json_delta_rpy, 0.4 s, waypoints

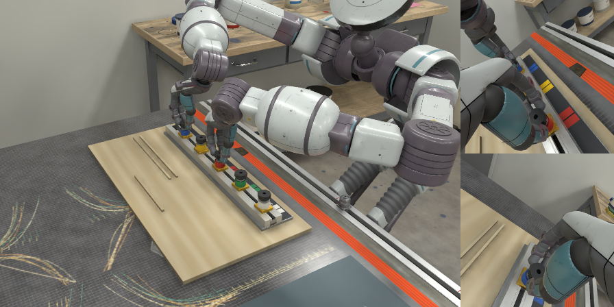R 693 -203 93, 1 -3 -100, 4 -100 3, 23, tips 22 36 153, 34 77 154, 9 81 154. L 692 17 92, 1 -4 -100, 16 99 -4, 24, tips 21 -36 153, 33 -80 154, 9 -81 155. Base. Camera 1296 1041 806, -45 -73 -52, -85 52 1

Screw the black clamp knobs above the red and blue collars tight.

{"right": {"position": {"x": -0.3, "y": -1.7, "z": 0.8}, "rotation": {"roll": -0.9, "pitch": 0.4, "yaw": -9.8}, "grip": 0.20, "thumb": {"thumb_x": -0.1, "thumb_y": -1.3, "thumb_z": 0.1}, "index": {"index_x": 0.0, "index_y": 1.1, "index_z": 0.1}, "middle": {"middle_x": 0.0, "middle_y": 1.0, "middle_z": 0.1}}, "left": {"position": {"x": -0.1, "y": -3.6, "z": 0.5}, "rotation": {"roll": 0.3, "pitch": 0.2, "yaw": -9.4}, "grip": 0.21, "thumb": {"thumb_x": 0.0, "thumb_y": 1.3, "thumb_z": 0.1}, "index": {"index_x": 0.2, "index_y": -1.0, "index_z": 0.0}, "middle": {"middle_x": 0.0, "middle_y": -1.0, "middle_z": 0.0}}, "base": {"forward": 0.1, "left": -0.1, "turn_left": 0.0}}
